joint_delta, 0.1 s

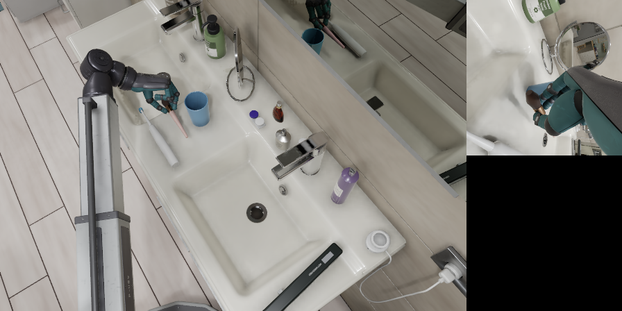R joints -14 100 266 129 104 -133, 765 22 73, -37 -35 -86, 59 -80 7, 13, tips 15 32 122, 24 60 122, 7 60 124, -8 29 66, -17 31 57. Torso joints 518. Camera 166 -280 985, 44 10 -89, 10 -99 -6

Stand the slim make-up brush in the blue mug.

R500500500500500500487t501510497i499496499m499494498r500500498l500501500
